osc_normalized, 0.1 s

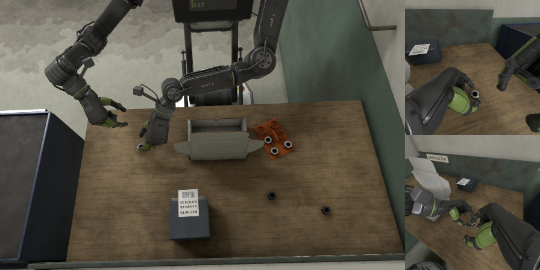R 468 -312 971, -13 58 -80, 98 18 -2, 22, tips 15 21 125, 15 72 125, 6 43 74, -10 40 66, -22 39 60. L 527 -266 892, 2 -60 -80, -100 -4 0, 21, tips 15 -22 124, 15 -72 125, 6 -43 74, -10 -40 66, -21 -39 59. Base. Camera 888 -31 1774, -39 -3 -92, 2 100 -4

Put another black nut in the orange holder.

[0.000, 0.000, 0.000, 0.000, 0.000, 0.000, 0.54, 0.000, 0.000, 0.000, 0.000, 0.000, 0.000, 0.000, 0.000, 0.000, 0.000, 0.000, 0.000, 0.000, 0.000, 0.000, 0.000, 0.000, 0.002, 0.000, 0.000, 0.000, 0.57, 0.000, 0.000, 0.000, 0.000, 0.000, 0.000, 0.000, 0.000, 0.000, 0.000, 0.000, 0.000, 0.000, 0.000, 0.000, 0.000, 0.000, 0.000]
